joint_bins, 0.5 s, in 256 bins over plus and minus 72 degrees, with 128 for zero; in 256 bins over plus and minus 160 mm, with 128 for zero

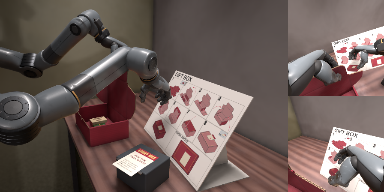R joints 47 40 -22 79 61 -65 34, 737 -192 184, -2 50 -86, 100 2 -1, 51, tips 17 13 123, 27 81 124, 6 81 124, -16 81 121. L joints 65 12 -33 84 30 -88 62, 671 -81 286, 0 -34 -94, -100 -2 1, 11, tips 17 -32 124, 25 -59 125, 6 -60 125, -14 -60 121. Torso joints 609. Base. Camera 337 -851 429, 47 83 -29, 87 -49 2

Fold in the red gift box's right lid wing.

128 128 128 128 128 128 128 137 128 128 128 128 128 128 128 128 128 128 128 128 128 128 128 128 128 128 128 0 128 121 127 128 134 128 128 133 128 129 134 128 128 128 128 128
